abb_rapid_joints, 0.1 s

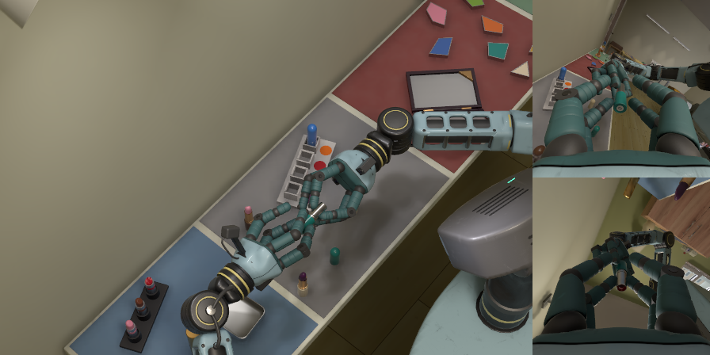R joints 30 56 -47 108 150 -50 148, 420 -55 979, 0 100 0, -87 0 -50, 21, tips 19 -18 131, 19 18 131, -19 13 130, -19 -13 130. L joints 18 31 -24 113 -66 58 -123, 419 -3 1013, 0 -100 0, -86 0 50, 27, tips 19 22 131, 19 -22 131, -19 -19 131, -19 19 131. Torso joints 650. Base. Camera -62 527 2288, 38 -37 -85, -74 -67 -4
T_ROB_R: MoveAbsJ [29.8,56.1,-46.6,108.3,150.0,-50.0,148.3], vmax, fine, tool0;
T_ROB_R: g_MoveTo 20.5;
T_ROB_R: Set_thumb [18.6,-18.5,131.3];
T_ROB_R: Set_index [18.6,18.2,131.3];
T_ROB_R: Set_middle [-18.6,13.2,130.0];
T_ROB_R: Set_ring [-18.6,-12.6,130.3];
T_ROB_L: MoveAbsJ [17.9,31.2,-24.4,112.8,-66.4,58.1,-123.1], vmax, fine, tool0;
T_ROB_L: g_MoveTo 27.5;
T_ROB_L: Set_thumb [18.6,22.2,130.9];
T_ROB_L: Set_index [18.6,-21.5,131.0];
T_ROB_L: Set_middle [-18.6,-19.4,130.8];
T_ROB_L: Set_ring [-18.6,18.7,130.8];
Set_torso [649.6];
Set_base [0.0,0.0,0.0];

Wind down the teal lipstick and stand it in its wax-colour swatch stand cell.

T_ROB_R: MoveAbsJ [30.5,56.7,-46.5,108.5,149.0,-50.2,148.2], vmax, fine, tool0;
T_ROB_R: g_MoveTo 20.7;
T_ROB_R: Set_middle [-18.6,-1.9,123.3];
T_ROB_R: Set_ring [-18.6,2.6,123.4];
T_ROB_L: MoveAbsJ [15.0,34.6,-19.2,112.8,-61.7,61.8,-125.5], vmax, fine, tool0;
T_ROB_L: g_MoveTo 31.5;
T_ROB_L: Set_thumb [18.6,23.3,130.9];
T_ROB_L: Set_index [18.6,-24.2,130.9];
T_ROB_L: Set_middle [-18.6,-23.2,130.8];
T_ROB_L: Set_ring [-18.6,23.2,130.2];
